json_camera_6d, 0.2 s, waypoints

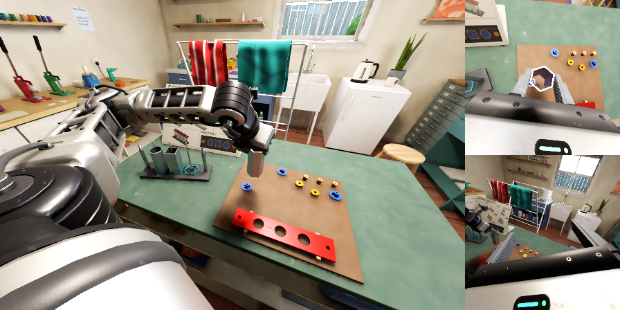R 354 -43 60, -1 -55 83, 91 -34 -22, 110. L 72 -21 458, 35 32 88, 82 35 -45, 43. Base. Head 41 38. Camera 460, 0 -79 -61
{"right": {"position": [0.354, -0.043, 0.060], "rotation": [-0.405, -0.759, -0.510, 0.914, -0.343, -0.215], "gripper": 0.110}, "left": {"position": [0.072, -0.021, 0.458], "rotation": [0.451, -0.881, 0.140, 0.820, 0.348, -0.454], "gripper": 0.043}, "base": [0.000, 0.000, 0.000], "head": [0.719, 0.656]}

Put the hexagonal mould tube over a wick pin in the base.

{"right": {"position": [0.354, -0.042, 0.059], "rotation": [-0.405, -0.759, -0.509, 0.914, -0.343, -0.216], "gripper": 0.110}, "left": {"position": [0.032, -0.041, 0.468], "rotation": [0.441, -0.886, 0.144, 0.827, 0.340, -0.447], "gripper": 0.034}, "base": [0.000, 0.000, 0.000], "head": [0.701, 0.657]}
